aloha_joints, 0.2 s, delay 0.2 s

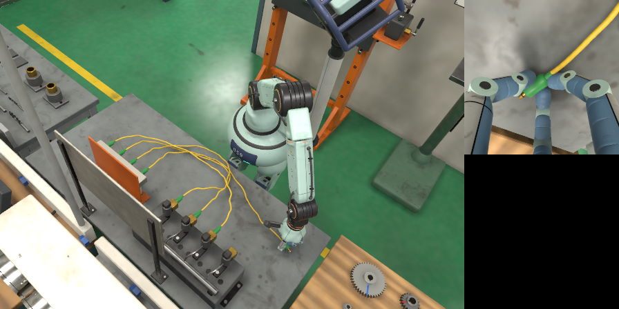R joints -50 38 101 -11 36 -123, 316 394 864, 1 1 -100, -100 -1 -1, 12, tips 0 -16 146, 11 9 145, -9 8 144. Torso joints 280. Base. Camera 980 515 2117, -53 -33 -78, -63 77 10
[-0.864, 0.667, 1.762, -0.185, 0.620, -2.143, 0.08, 0.000, -0.016, 0.146, 0.011, 0.009, 0.145, -0.009, 0.008, 0.144, 0.280, 0.000, 0.000, 0.000]

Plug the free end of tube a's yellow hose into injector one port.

[-0.861, 0.652, 1.762, -0.164, 0.639, -2.156, 0.00, 0.000, -0.001, 0.139, -0.003, -0.001, 0.137, 0.002, -0.001, 0.137, 0.280, 0.000, 0.000, 0.000]
